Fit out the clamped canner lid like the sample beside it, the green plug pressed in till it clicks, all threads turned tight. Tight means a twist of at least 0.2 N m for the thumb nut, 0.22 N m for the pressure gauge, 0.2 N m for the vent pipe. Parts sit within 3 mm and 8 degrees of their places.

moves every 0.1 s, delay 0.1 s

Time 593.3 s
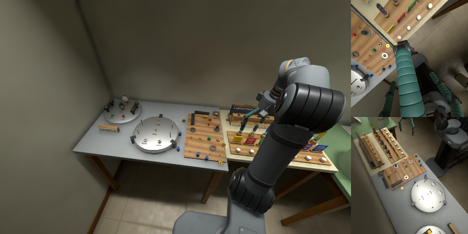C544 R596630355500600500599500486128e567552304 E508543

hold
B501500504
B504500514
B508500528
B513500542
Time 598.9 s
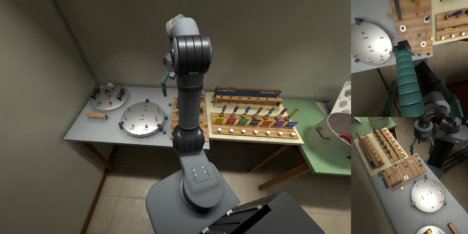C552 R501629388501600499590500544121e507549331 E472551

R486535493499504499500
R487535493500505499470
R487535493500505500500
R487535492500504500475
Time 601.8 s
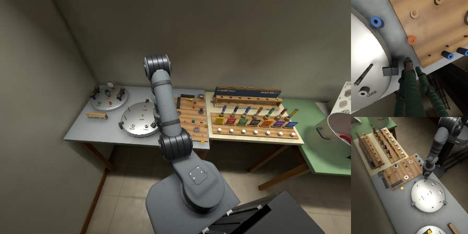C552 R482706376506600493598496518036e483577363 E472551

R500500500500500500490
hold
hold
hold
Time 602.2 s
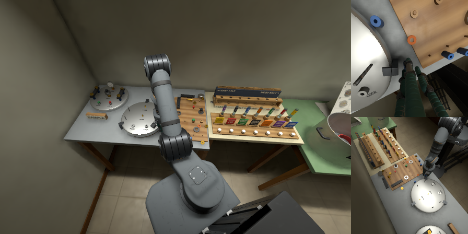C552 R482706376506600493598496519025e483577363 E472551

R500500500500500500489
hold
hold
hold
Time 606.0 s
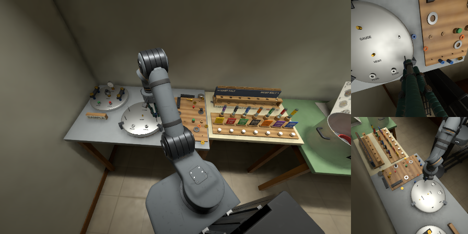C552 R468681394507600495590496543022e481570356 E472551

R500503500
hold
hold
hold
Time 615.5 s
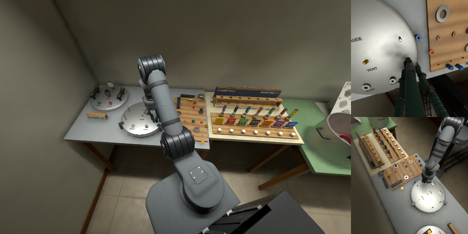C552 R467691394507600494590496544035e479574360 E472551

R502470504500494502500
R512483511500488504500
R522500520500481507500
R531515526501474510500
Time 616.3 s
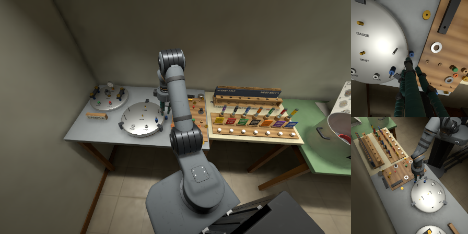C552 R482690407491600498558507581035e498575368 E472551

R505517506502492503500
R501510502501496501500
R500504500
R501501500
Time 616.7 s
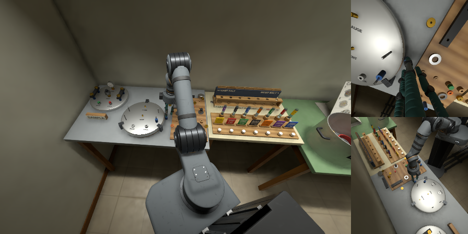C552 R486698411486599499544507590035e503580373 E472551

hold
hold
hold
R499507500501500500500
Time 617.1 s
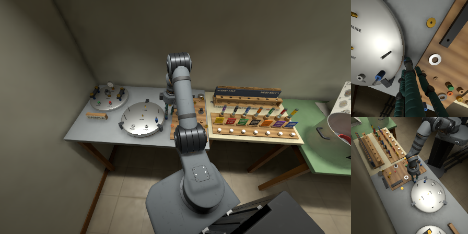C552 R486698411486599499544507590035e503580373 E472551

R499514500
R499518499
R498517500
R498513500
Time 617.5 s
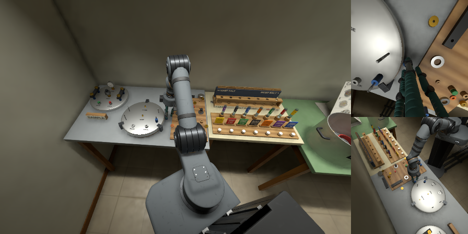C552 R485705411486599499544507590035e502585376 E472551

R498508500
R500504500
R500501500
hold
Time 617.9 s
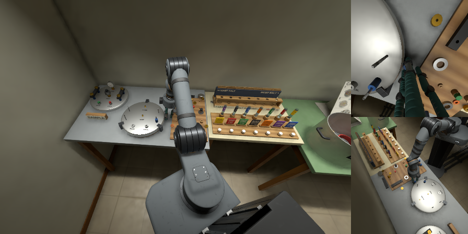C552 R485707411486599500544507590035e502586377 E472551

R500500500500500500490
hold
hold
hold
R500500500500500500489
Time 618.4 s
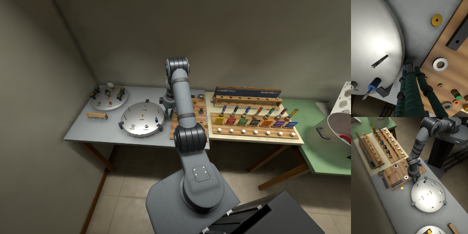C552 R485707411486599500544507590025e502586377 E472551

hold
hold
hold
hold
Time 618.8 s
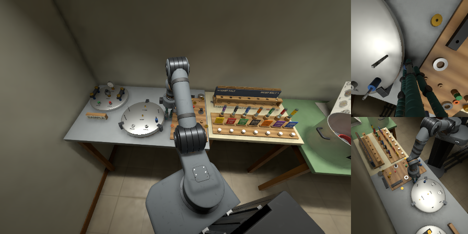C552 R485707411486599500544507590024e502586377 E472551

hold
hold
hold
R500491499
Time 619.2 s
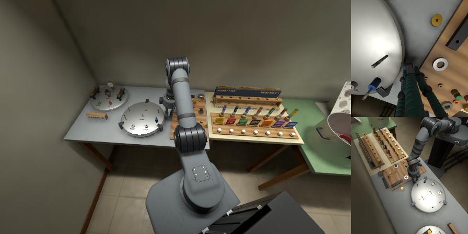C552 R485707411486599500544507590024e502586377 E472551

R501483496
R503482488500501500500
R504484478500502500500
R503478470500503500500
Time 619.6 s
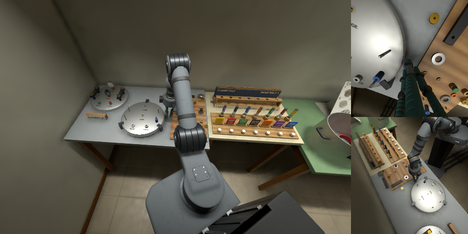C552 R486701407486599500545506589024e502581374 E472551

R500469466499503500500
R493460474499503500500
R486455487499504500500
R480457506498504500500
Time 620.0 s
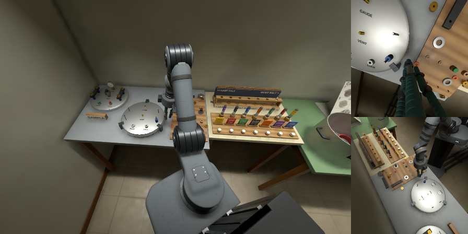C552 R484684396486599502550506586024e502564359 E472551

R476463523498504500500
R476472534499504500500
R478481537500503500500
R482489535500502500500
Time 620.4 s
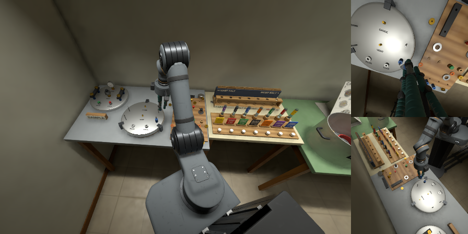C552 R474671407486599500554507584024e498566359 E472551

R485496531501502500500
R492505519
R497510507
R500508502
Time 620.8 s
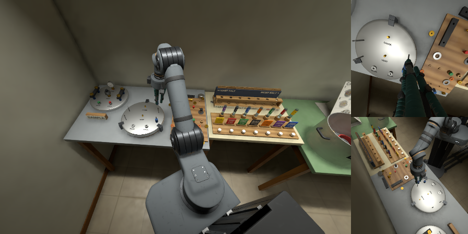C552 R470671416487599501556507583024e495571364 E472551

R500504500
R500502500
hold
hold
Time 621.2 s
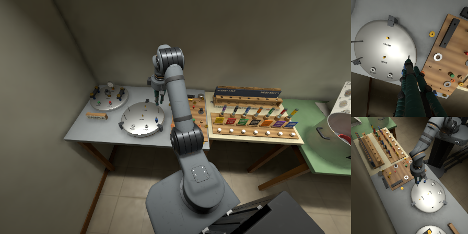C552 R470673416486599502556506583024e495572365 E472551

hold
R500507499499500500500
R500514499
R500516500
R501513500500500499500
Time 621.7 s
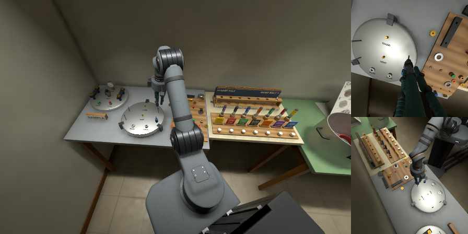C552 R470677416486599501556507583024e495574367 E472551

R500507499
R500502500500500500500
R500500500
hold
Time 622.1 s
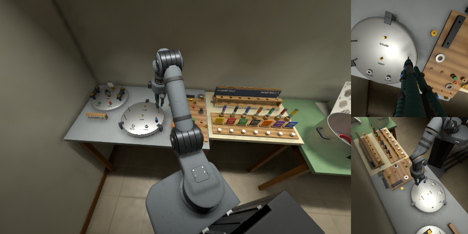C552 R470680416487599500556507583024e494575367 E472551

hold
R500502500
R500504500
R500506500
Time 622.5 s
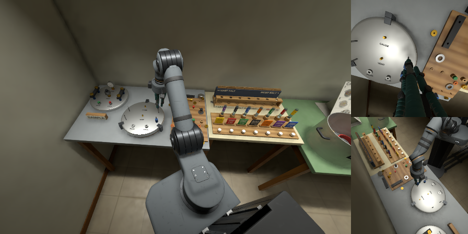C552 R470680416487599500556507583024e494575368 E472551

R500506500
R500504500
hold
hold
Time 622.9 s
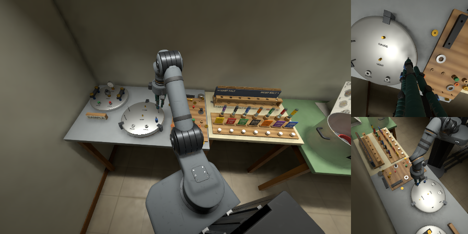C552 R471682416487599500556507583024e494576368 E472551

hold
R500503500
R500506500
R500508500
R500507500
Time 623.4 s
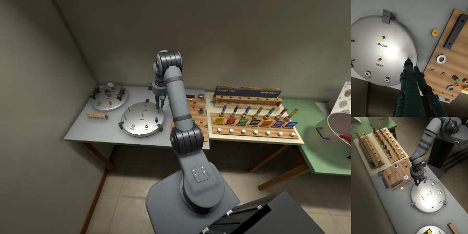C552 R471683416487599500556507583024e494577369 E472551

hold
R500501500
hold
hold
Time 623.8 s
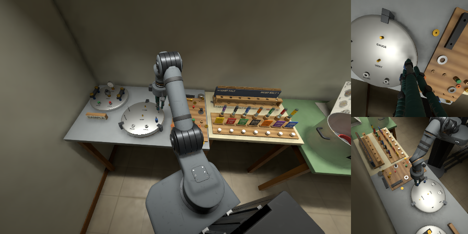C552 R470685416487599500556507583024e494578369 E472551

R500509500
R500517500
R499520500
R499518500
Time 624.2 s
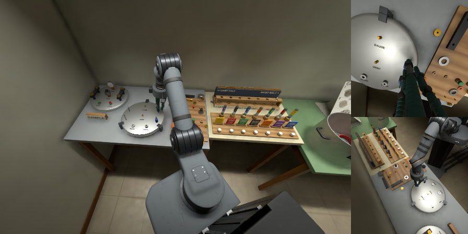C552 R470691416487599500556507583024e493581371 E472551

R500513500
R500509499
hold
R500502500
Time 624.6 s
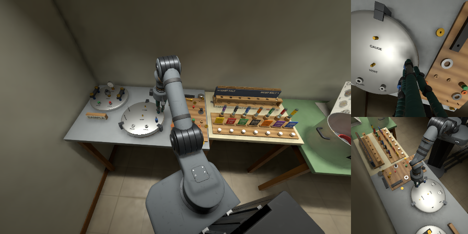C552 R470695416487599501556507583024e493583373 E472551

hold
hold
R500502500500500500512
hold
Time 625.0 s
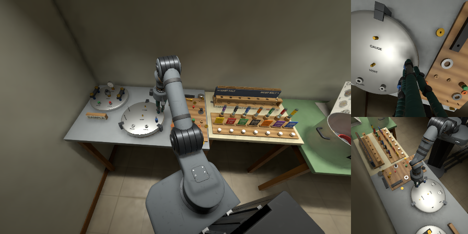C552 R470695416487599501556507583025e493583373 E472551

hold
hold
hold
hold
hold
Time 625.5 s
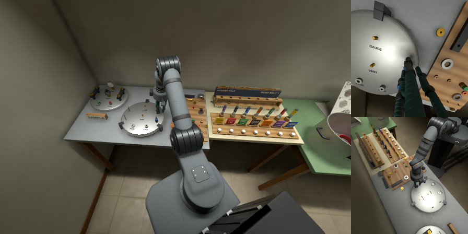C552 R470695416487599501556507583036e493583373 E472551

hold
R502488499
R503476499
R505468499
R507468497499500500500
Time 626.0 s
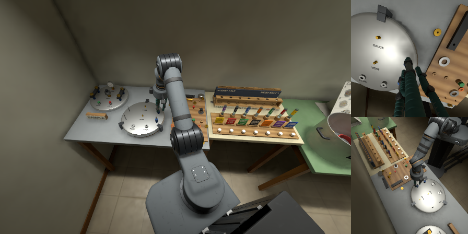C552 R472687415487599501556507583036e494578370 E472551

R512476489497500500500
R519486479496500500500
R528494469495500500500
R533499462495500500500
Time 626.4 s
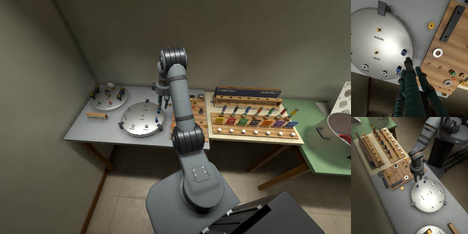C552 R480679407486599497556511582036e500570364 E472551

R535504459494500500500
R536507458494499500500
R534509459494499500500
R534510459494500500500
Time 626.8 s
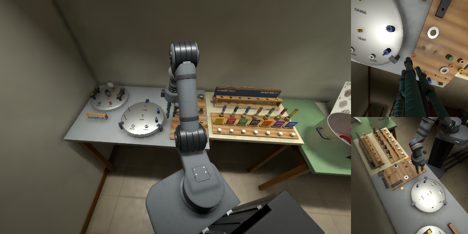C552 R493681392486599490555516582036e507565361 E472551

R533512460494500500500
R532514461494500500500
R528516465494500500500
R522517471495499500500
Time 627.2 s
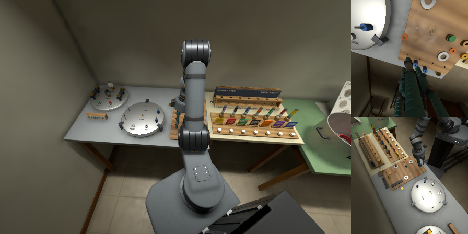C552 R508688373485597482555524580036e518563360 E472551

R513517481497499500500
R505516490498500500500
R501511495
R500505498
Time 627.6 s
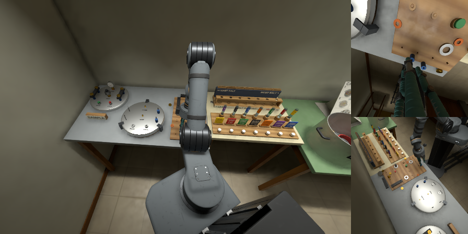C552 R511694367485596479555526579036e522567364 E472551

hold
R500500500
hold
hold
R499507501
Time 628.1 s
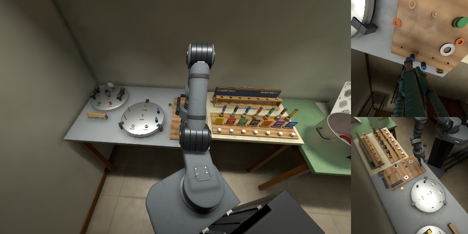C552 R511695367485596479555526579036e521567364 E472551

R498514501500499499500
R498516500
R498515498
R499512497
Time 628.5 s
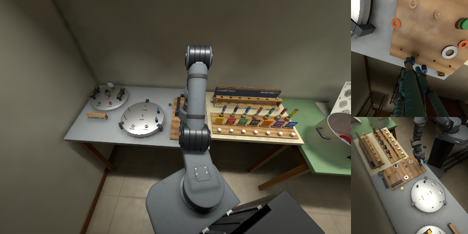C552 R511699367486597478554526580036e521571368 E472551

R499508498
R499504499
hold
hold
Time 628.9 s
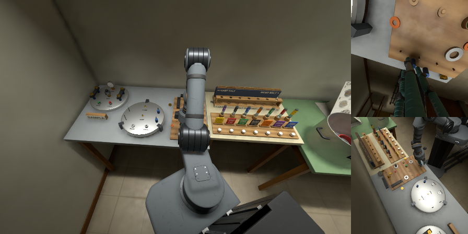C552 R510703367486597478554526580036e520574370 E472551

R500499500500500500489
hold
hold
hold
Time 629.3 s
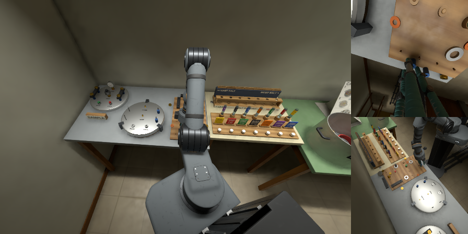C552 R510703366486597478554526580028e520574370 E472551

R501500500500500500490
hold
hold
hold
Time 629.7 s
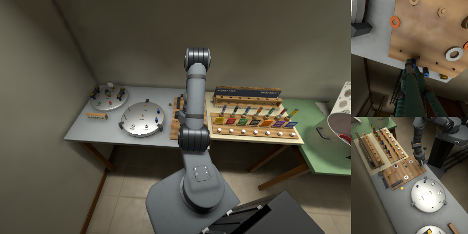C552 R510703366486597478554526580023e520574370 E472551

hold
hold
hold
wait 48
R499490501
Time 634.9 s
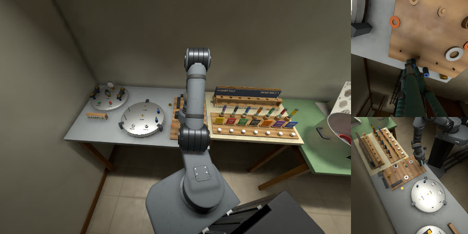C552 R510703366486597478554526580022e520574370 E472551

R495480502500501500500
R484476504500502500500
R472477508500502500500
R460479513500503500500
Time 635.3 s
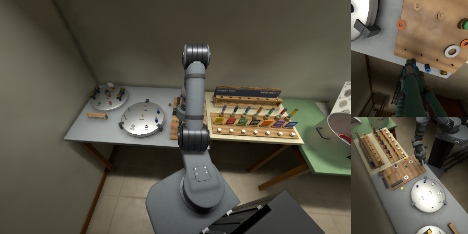C552 R504694369486597479556525579022e515567364 E472551

R453480514500503500500
R451480515500503501500
R450481515500504501500
R449482516500504501500
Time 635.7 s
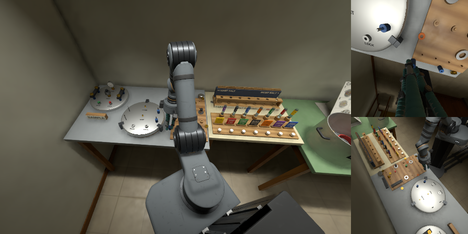C552 R483685375485597480560526576022e502564359 E472551

R449484516500504501500
R448484517500504501500
R448484516501504501500
R449485516501504500500
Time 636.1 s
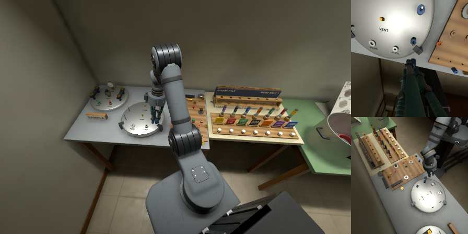C552 R464679381484597480564526572022e492565357 E472551

R449486516500504501500
R448487517500504501500
R448488517501504501500
R448488516501503501500
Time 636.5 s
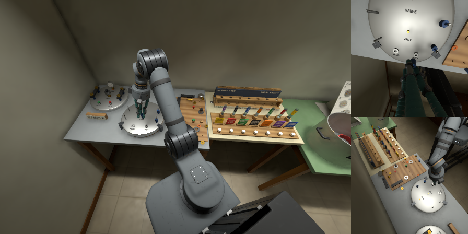C552 R442673388483597481568526569022e480570357 E472551

R447488516501503501500
R449491517501504501500
R453493516501504501500
R464497513
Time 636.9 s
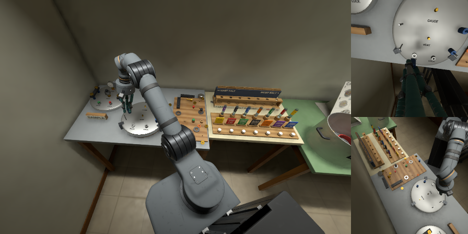C552 R420668394482597482572525565022e468582360 E472551

R473501510501502501500
R479503509
R487507506500501501500
R494513503500501501500
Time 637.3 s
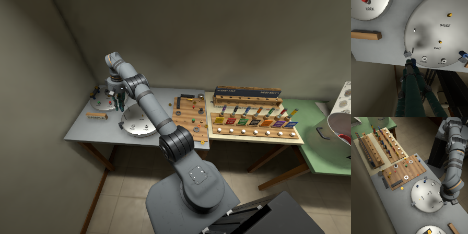C552 R409669398481597483573525563022e459599363 E472551

R499511501
R500505501
hold
hold
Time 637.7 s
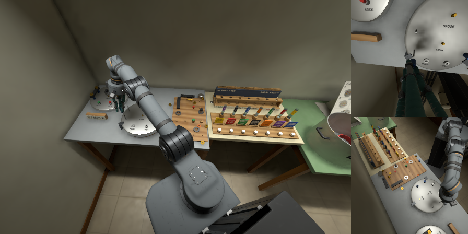C552 R408672398480597483573526563022e458602364 E472551

hold
hold
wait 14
R500507499
R501513499
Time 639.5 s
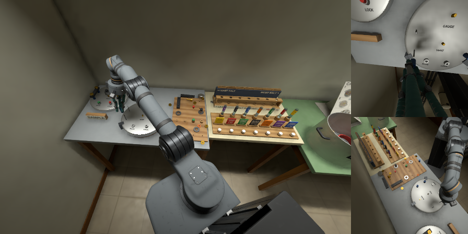C552 R408672398480597483573526563022e458602364 E472551

R501515500
R500512500
hold
R500502500
